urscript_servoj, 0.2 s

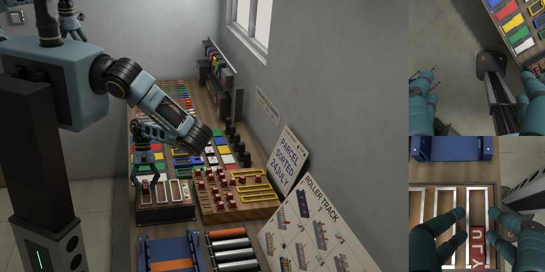R joints 21 48 -74 120 -131 101 125, 183 -207 52, -38 -26 -89, -57 82 1, 29, tips 19 -23 131, 19 23 131, -19 20 130, -19 -22 130. L joints 138 61 -109 123 -58 98 -29, 352 213 464, 0 0 -100, 0 -100 0, 112, tips 19 66 131, 19 -66 131, -19 -66 131, -19 66 131. Torso joints 888. Base. Camera -768 -871 911, 79 36 -49, 42 -91 2
servoj([0.3668, 0.8428, -1.2912, 2.0872, -2.2891, 1.7637, 2.1861]) # right
rq_move(188) # right
set_thumb([0.019, -0.023, 0.131]) # right
set_index([0.019, 0.023, 0.131]) # right
set_middle([-0.019, 0.020, 0.130]) # right
set_ring([-0.019, -0.022, 0.130]) # right
servoj([2.4172, 1.0570, -1.9047, 2.1426, -1.0108, 1.7077, -0.5146]) # left
rq_move(0) # left
set_thumb([0.019, 0.066, 0.131]) # left
set_index([0.019, -0.066, 0.131]) # left
set_middle([-0.019, -0.066, 0.131]) # left
set_ring([-0.019, 0.066, 0.131]) # left
set_torso([0.888])
set_base([0.000, 0.000, 0.0000])

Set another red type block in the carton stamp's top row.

servoj([0.3928, 0.8792, -1.2583, 2.1419, -2.2416, 1.8126, 2.1886]) # right
set_middle([-0.019, 0.023, 0.131]) # right
set_ring([-0.019, -0.022, 0.131]) # right
